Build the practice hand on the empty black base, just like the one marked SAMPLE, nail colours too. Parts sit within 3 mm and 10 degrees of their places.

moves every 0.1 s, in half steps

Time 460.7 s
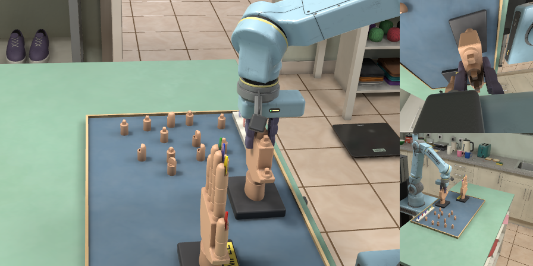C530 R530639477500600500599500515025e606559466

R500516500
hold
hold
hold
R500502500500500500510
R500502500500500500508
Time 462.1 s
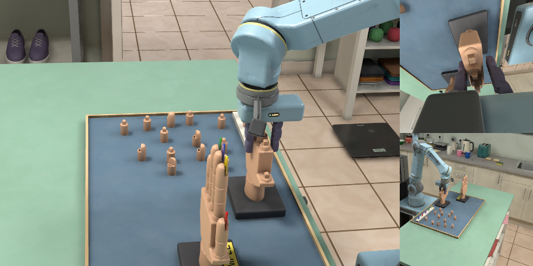C530 R530640477500600500599500515033e605560466

R497456499
R497438499
R495440504
R486456513
R469476529500502500500
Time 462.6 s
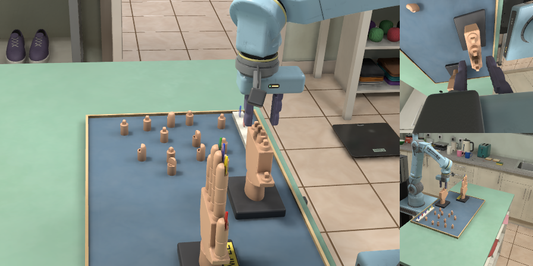C530 R528627478500600500599500515033e607559466

R449492543500504500484
R432500558500506500500
R423500568500506500500
R421502572500506500500
R419502572500506500500
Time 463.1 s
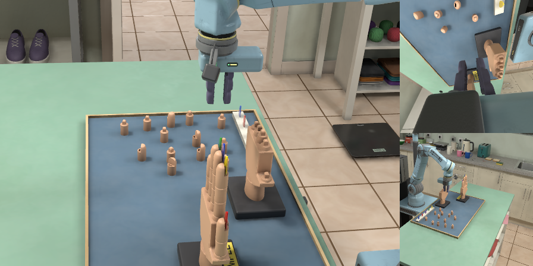C530 R511625494500600500599500510017e587565469

R417502573501506502500e409542537
R417502573501506502500
R418500575501506502500
R422502569498506501500
R430506563498506501500
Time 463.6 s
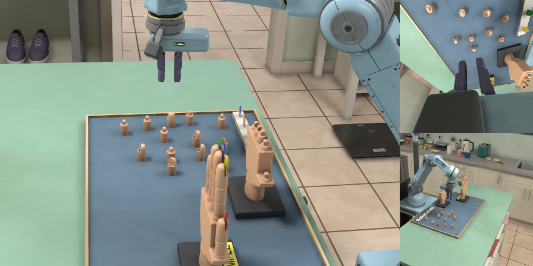C530 R491625512500600500600500505017e562580480

R438512557501504502500
R442516551501504502500
R451528542
R458538537500504500500
R460542534
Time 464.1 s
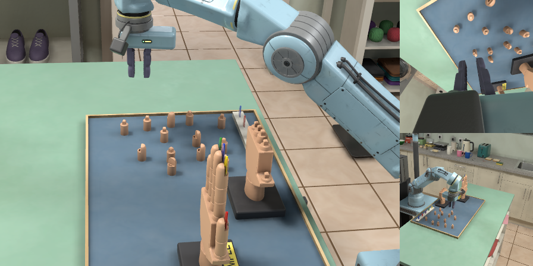C530 R474632527500600500600500501017e545600493

R462560533501502502500
R469584528501502502500
R482584517500502500500
R491572509
R496546502
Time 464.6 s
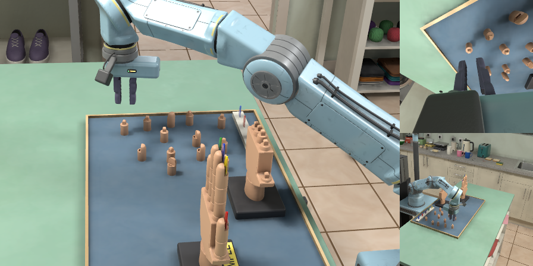C530 R468651533500600500600500499017e540611497

R500524500
R500512500
hold
R500502500
hold
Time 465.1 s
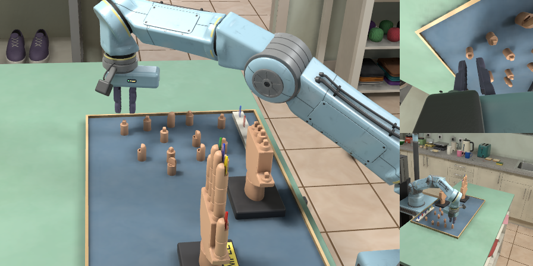C530 R468655533500600500600500499017e540610496

R500500500
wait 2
R502510495500520500500
R503520492500536500500
R504526494500526500500
R501526497500510500500
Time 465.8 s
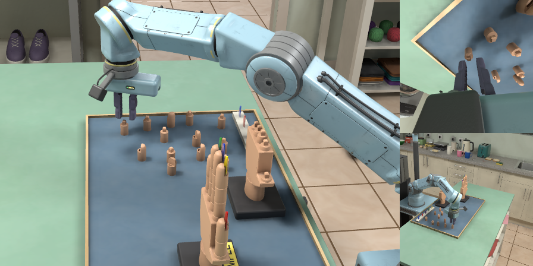C530 R468658532500600500598500482017e541608494

R502518499
R504510498500500500483
hold
hold
hold
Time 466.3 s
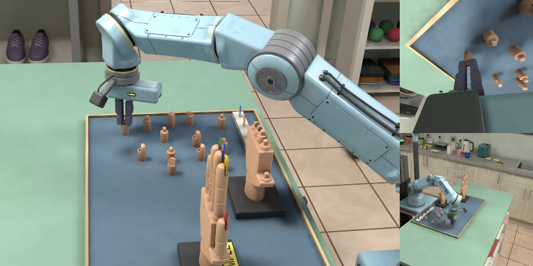C530 R469661532500600500598500481006e541607494

hold
hold
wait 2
R500498500
R500492500
R501476502
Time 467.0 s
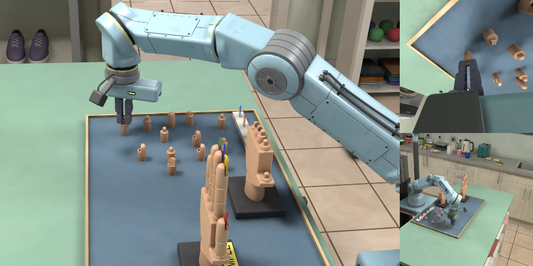C530 R469660531500600500598500482006e541607494

R501460502
R500438500
R501420497
R510406493500498500500
R521402484500496500500
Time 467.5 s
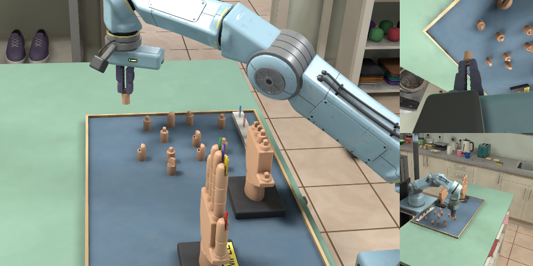C530 R470639531500600500598500482006e541608496

R534410473500494500500
R546424466500494500500
R554440460500492500500
R561454455500490500500
R566468452499490498500
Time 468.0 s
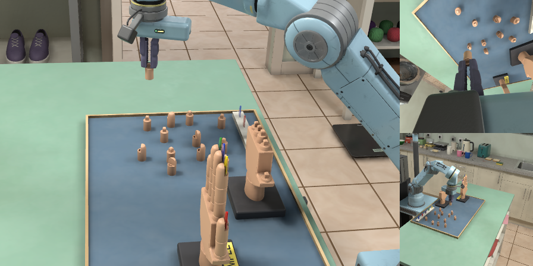C530 R484622520499600500599501490006e554588486

R573480447499490498500
R577488443500488500500
R584494438500486500500
R586498439501486497500
R588500438501488497500
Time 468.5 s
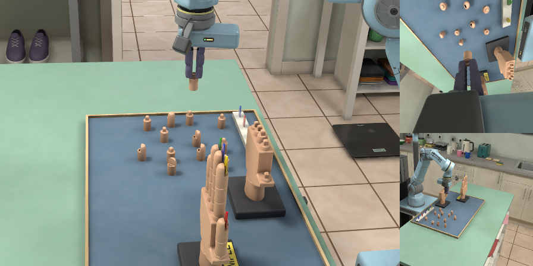C530 R506620504500600500600500502006e578569473

R587500436499488498500
R587500436499486498500
R584498439499486498500
R570498451500490500500
R550500464500494500500
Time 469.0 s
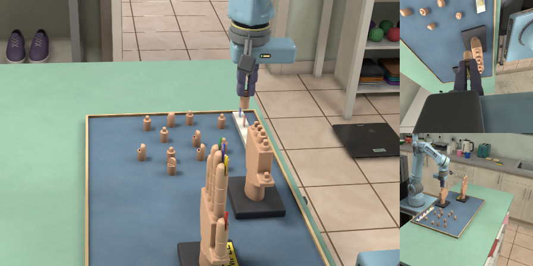C530 R527620489499600500599501512006e604560468

R530502475499494498500
R519500485
R512498492
R506498495
R503500497
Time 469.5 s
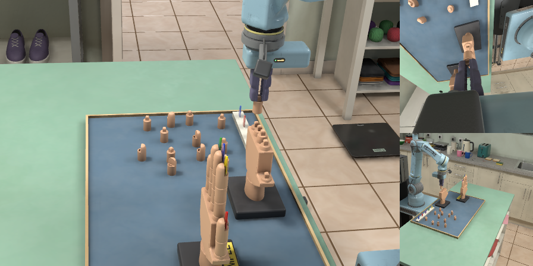C530 R531620485500600500599500514006e610559467

R502502499500498500500
hold
hold
hold
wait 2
R500508500
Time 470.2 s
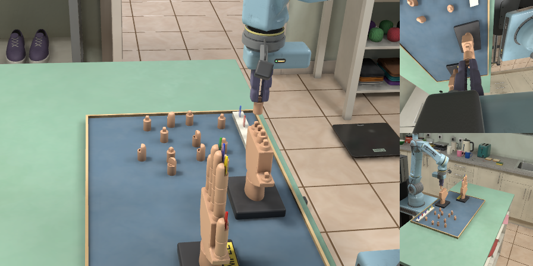C530 R531620485500600500599500515006e610559467

R500516500
R500518500
R500516500
R500514500
R500514500
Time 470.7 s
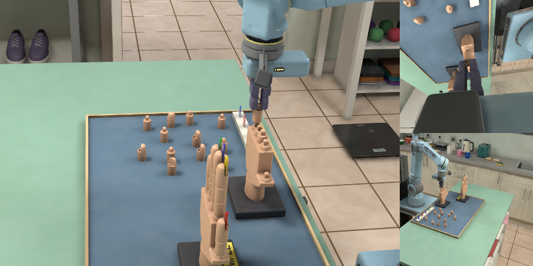C530 R531624485500600500599500515006e609559467

R500514500
R498514501
hold
hold
hold
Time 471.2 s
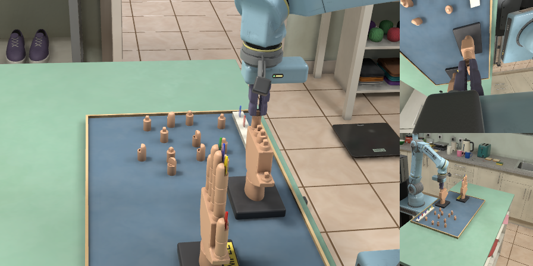C530 R531627485500600500599500515006e609559467

R500500500500500500510
R500500500500500500508
hold
hold
hold
hold
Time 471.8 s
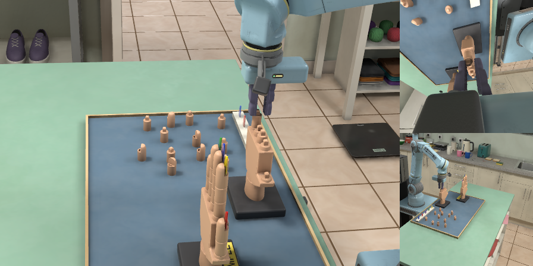C530 R531627486500600500599500515014e609559467

R498490501
R496480500
R492478506
R482482515502502499500
R467490533500506500500
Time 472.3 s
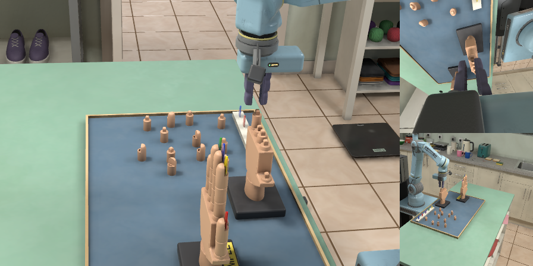C530 R528622488500600500599500514014e607559467

R450496549500508500503
R435500565500510500500
R428502573500510500500
R425502576500512500500
R421502578501512502500
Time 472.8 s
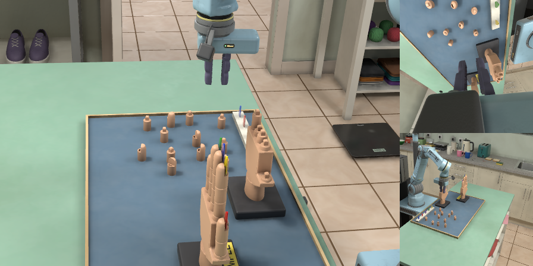C530 R510622506501600500600499504017e586565472

R422502580501512502500
R423504577500512500500
R421514578500512500500
R421530578499512503500
R429554572499510503500
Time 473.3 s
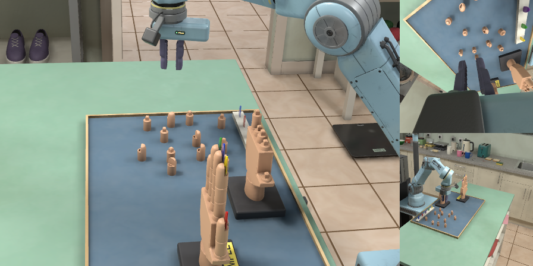C530 R489626527500600500600500493017e561581484

R435578565501510502500
R450596549500508500500
R468596532
R485582516501502502500
R494566505
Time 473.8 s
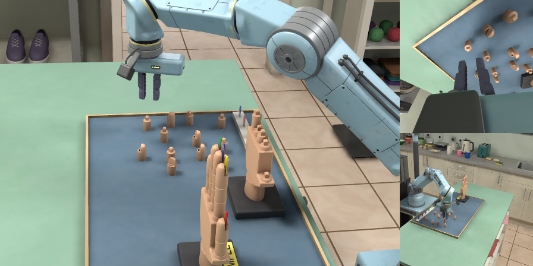C530 R480650537500600500599500488017e548597493

R499540498
R499520498
R499508498
hold
hold
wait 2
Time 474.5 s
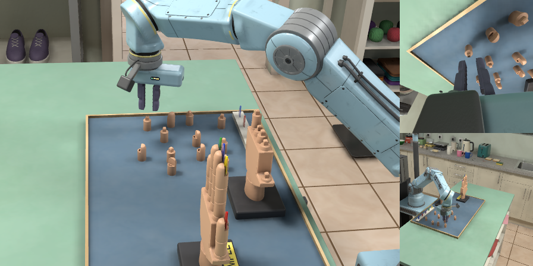C530 R480654537500600500599500489017e548597493

R502510499
R502520499500502500500
R500528500
R500528500
R502520499
